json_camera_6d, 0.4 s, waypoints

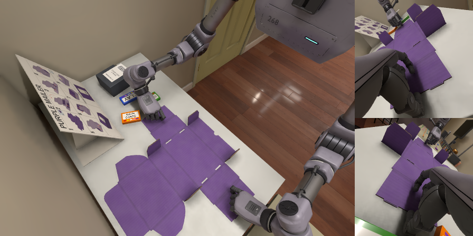R -104 -8 875, 2 60 80, 61 63 -48, 26, tips 15 18 108, 23 74 109, 5 44 75, -11 40 66, -27 38 60. L 231 322 689, -12 46 88, 70 66 -25, 27, tips 16 -17 108, 23 -75 109, 5 -44 74, -11 -40 66, -27 -38 59. Base. Camera 746, 4 -52 -85
{"right": {"position": [-0.104, -0.008, 0.875], "rotation": [0.792, -0.501, 0.349, 0.610, 0.627, -0.484], "gripper": 0.026, "thumb": [0.015, 0.018, 0.108], "index": [0.023, 0.074, 0.109], "middle": [0.005, 0.044, 0.075], "ring": [-0.011, 0.040, 0.066], "little": [-0.027, 0.038, 0.060]}, "left": {"position": [0.231, 0.322, 0.689], "rotation": [0.701, -0.590, 0.400, 0.703, 0.665, -0.252], "gripper": 0.027, "thumb": [0.016, -0.017, 0.108], "index": [0.023, -0.075, 0.109], "middle": [0.005, -0.044, 0.074], "ring": [-0.011, -0.040, 0.066], "little": [-0.027, -0.038, 0.059]}, "base": [0.000, 0.000, 0.000]}

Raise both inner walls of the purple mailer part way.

{"right": {"position": [-0.095, -0.013, 0.853], "rotation": [0.792, -0.501, 0.348, 0.610, 0.627, -0.485], "gripper": 0.026, "thumb": [0.015, 0.018, 0.109], "index": [0.023, 0.075, 0.109], "middle": [0.005, 0.043, 0.074], "ring": [-0.011, 0.040, 0.066], "little": [-0.027, 0.038, 0.059]}, "left": {"position": [0.226, 0.304, 0.673], "rotation": [0.701, -0.591, 0.399, 0.703, 0.665, -0.251], "gripper": 0.016, "thumb": [0.015, -0.019, 0.109], "index": [0.023, -0.075, 0.109], "middle": [0.005, -0.043, 0.073], "ring": [-0.011, -0.040, 0.066], "little": [-0.027, -0.037, 0.059]}, "base": [0.000, 0.000, 0.000]}
